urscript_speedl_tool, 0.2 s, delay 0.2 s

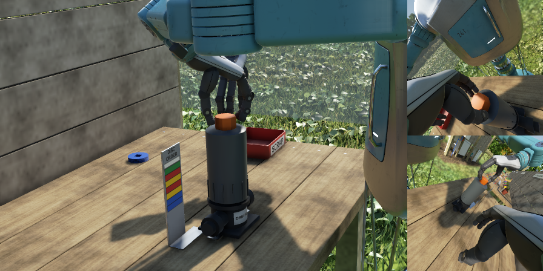R 56 334 1280, 0 100 0, -42 0 -91, 69, tips 15 5 125, 21 88 126, 4 89 125. L 29 283 1032, 1 100 0, -94 1 -33, 46, tips 15 -16 124, 21 -77 125, 4 -77 125. Base. Camera 509, -1 30 96, 100 5 0

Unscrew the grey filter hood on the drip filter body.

speedl(in_tool([0.000, 0.000, 0.000, 0.00, 0.00, 0.00]), a=5) # right
rq_move(70) # right
set_thumb([0.000, 0.000, 0.000]) # right
set_index([0.000, 0.000, 0.000]) # right
set_middle([0.000, 0.000, 0.000]) # right
speedl(in_tool([0.001, 0.001, -0.002, 0.01, -0.01, 1.88]), a=5) # left
rq_move(133) # left
set_thumb([0.000, 0.000, 0.000]) # left
set_index([0.000, 0.000, 0.000]) # left
set_middle([0.000, 0.000, 0.000]) # left
set_base([0.000, 0.000, 0.00])
